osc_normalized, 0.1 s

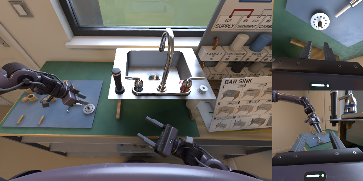R 290 -33 184, 46 87 19, 88 -47 0, 66. L 461 273 119, 22 -39 -89, 87 50 0, 33. Base. Head 0 53. Camera 128 1 646, 60 0 -80, 0 -100 0

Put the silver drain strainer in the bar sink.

[0.000, 0.000, 0.000, 0.000, 0.000, 0.000, -0.20, -0.003, 0.010, -0.042, 0.000, 0.000, 0.000, 0.39, 0.000, 0.000, 0.000, 0.000, 0.000]
